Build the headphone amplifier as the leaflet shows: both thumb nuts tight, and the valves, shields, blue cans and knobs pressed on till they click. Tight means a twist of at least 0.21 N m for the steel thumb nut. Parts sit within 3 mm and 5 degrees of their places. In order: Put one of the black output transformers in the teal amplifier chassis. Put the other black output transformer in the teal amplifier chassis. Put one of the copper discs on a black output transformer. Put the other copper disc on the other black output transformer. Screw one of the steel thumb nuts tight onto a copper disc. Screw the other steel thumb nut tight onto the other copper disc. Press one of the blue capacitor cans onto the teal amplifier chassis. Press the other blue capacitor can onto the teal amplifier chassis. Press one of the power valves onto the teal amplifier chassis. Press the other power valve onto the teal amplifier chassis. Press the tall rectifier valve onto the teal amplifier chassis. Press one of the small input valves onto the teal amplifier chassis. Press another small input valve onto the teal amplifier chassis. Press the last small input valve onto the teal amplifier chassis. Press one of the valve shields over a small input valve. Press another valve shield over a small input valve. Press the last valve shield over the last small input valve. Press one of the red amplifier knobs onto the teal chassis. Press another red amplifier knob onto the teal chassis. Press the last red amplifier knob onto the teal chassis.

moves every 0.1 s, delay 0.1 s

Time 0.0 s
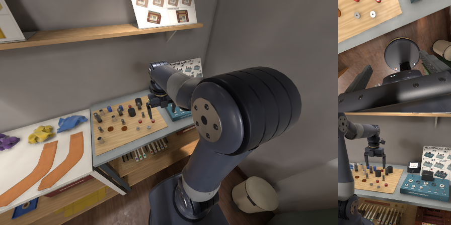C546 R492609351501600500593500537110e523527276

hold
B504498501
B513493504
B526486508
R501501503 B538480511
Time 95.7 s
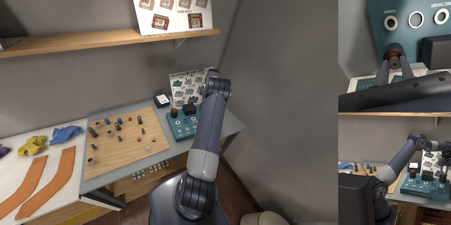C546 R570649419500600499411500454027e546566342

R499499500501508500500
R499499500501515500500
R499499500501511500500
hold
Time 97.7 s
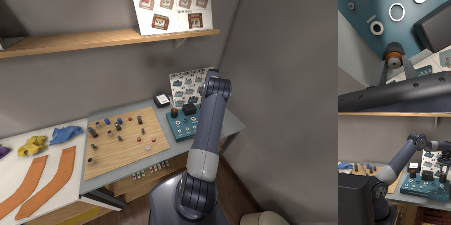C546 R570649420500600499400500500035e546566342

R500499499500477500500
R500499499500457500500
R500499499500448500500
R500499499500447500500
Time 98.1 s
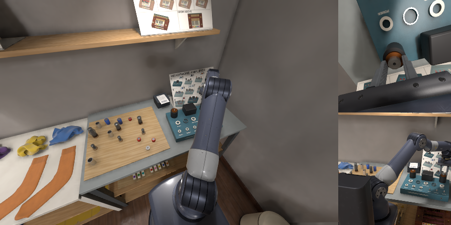C546 R570649419500600499414500449035e546566342

R500499499500447500500
R500499499500446500500
R500499499500446500500
R500499499500446500500
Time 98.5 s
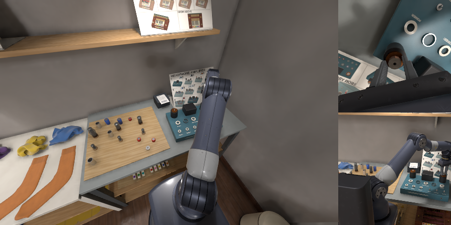C546 R570649419501600499478499402035e546566342

R500499499500446500500
R499499499500446500500
R499500499500447500500
R500500499500447500500
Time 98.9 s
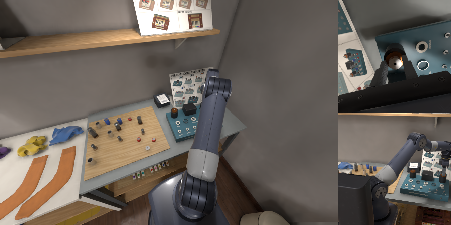C546 R570649419501600500556499417035e546565342

R500499498500446500500
R500499498500446500500
R500499499500446500500
R500499499500446500500
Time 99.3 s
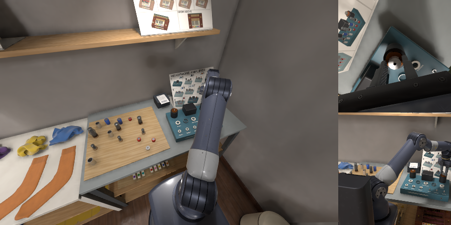C546 R570649419500600500597500474035e546565342

R500499499500447500500
R500499499500450500500
R500499499500468500500
hold
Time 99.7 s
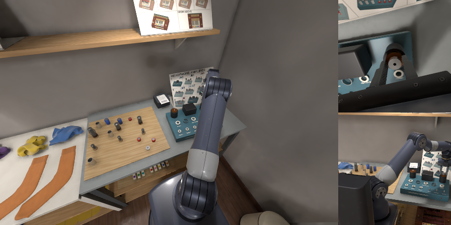C546 R570649419500600500587500549035e546565342

hold
R500499499500500500479
hold
hold
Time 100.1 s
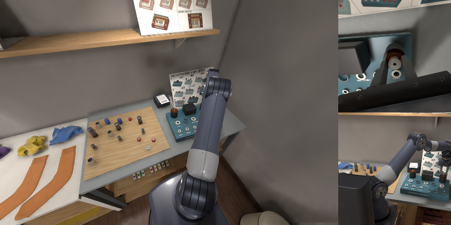C546 R570649419500600499586500550027e546566342

hold
R500499499500503500500
R500499499500512500500
R500499499500499500500
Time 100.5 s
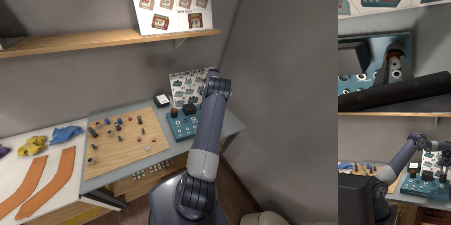C546 R570649419500600499590500544026e546566342

hold
hold
hold
hold
R500499499500512500500
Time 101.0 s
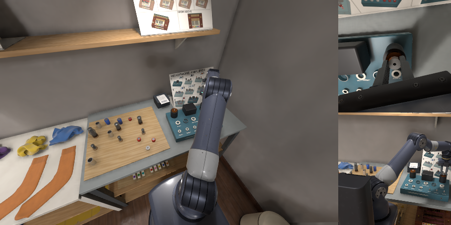C546 R570649419500600499586500550026e546566342

R500499499500521500500
R500499499500516500500
hold
hold
